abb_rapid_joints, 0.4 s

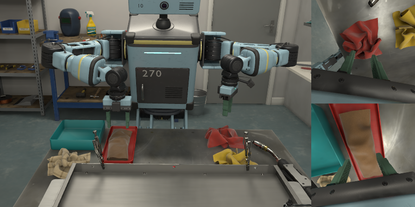R joints 117 43 -103 118 -91 80 -106, 424 -177 100, 0 0 -100, 0 100 0, 64. L joints 118 69 -96 136 -89 88 -51, 348 282 140, 0 0 -100, 89 -46 0, 40. Torso joints 447. Base. Camera 1607 13 659, -93 -3 -36, -3 100 1
T_ROB_R: MoveAbsJ [117.5,43.4,-103.1,118.0,-90.8,79.9,-105.8], vmax, fine, tool0;
T_ROB_R: g_MoveTo 64.5;
T_ROB_L: MoveAbsJ [118.3,69.0,-96.1,135.6,-88.6,88.2,-50.7], vmax, fine, tool0;
T_ROB_L: g_MoveTo 39.8;
Set_torso [447.5];
Set_base [0.0,0.0,0.0];

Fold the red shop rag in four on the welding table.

T_ROB_R: MoveAbsJ [119.4,43.2,-101.1,116.7,-87.6,82.3,-107.2], vmax, fine, tool0;
T_ROB_L: MoveAbsJ [118.3,69.0,-96.2,135.6,-88.6,88.2,-50.8], vmax, fine, tool0;
Set_base [-0.2,-0.1,0.0];
